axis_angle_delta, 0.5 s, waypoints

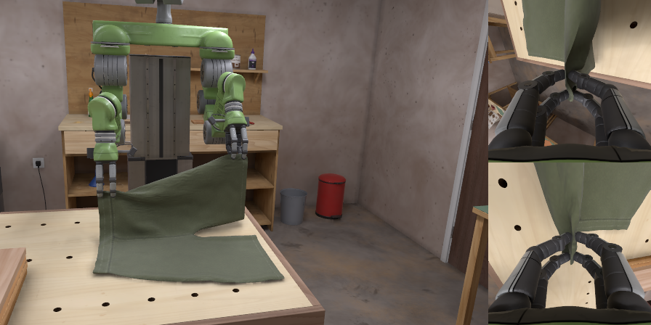R 482 -224 1040, 21 -1 -98, 98 -2 21, 1, tips 18 -3 147, 18 14 147, -18 11 147, -18 -6 146. L 450 189 1132, 48 -1 -88, -88 2 -48, 1, tips 18 5 145, 18 -12 146, -18 -5 146, -18 11 144. Base. Camera 1783 -211 1478, -92 29 -25, 29 96 5

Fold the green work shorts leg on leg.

right position: 4.3 -0.1 1.0; rotation: 0.10 -0.99 -0.05 1.8; gripper: 0.0; thumb: 0.0 3.4 -2.6; index: 0.0 -4.8 -3.7; middle: 0.0 -4.8 -3.8; ring: 0.0 4.4 -3.7
left position: 7.4 -0.2 1.8; rotation: -0.04 -1.00 0.02 1.5; gripper: 0.0; thumb: 0.0 -3.0 -2.1; index: 0.0 4.5 -3.5; middle: 0.0 4.3 -3.6; ring: 0.0 -4.1 -3.0
base: 0.0 0.0 0.0
